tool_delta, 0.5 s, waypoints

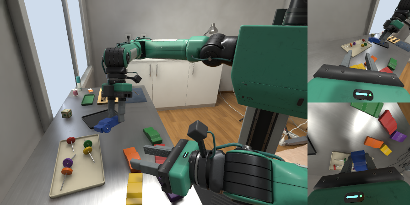R -127 306 541, 0 93 -36, 79 -21 -57, 40. L -20 278 314, -85 23 48, 49 0 87, 44. Camera 1238, 1 41 91, 100 -2 0

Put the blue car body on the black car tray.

R604327453516496520490 L499500497499500500500
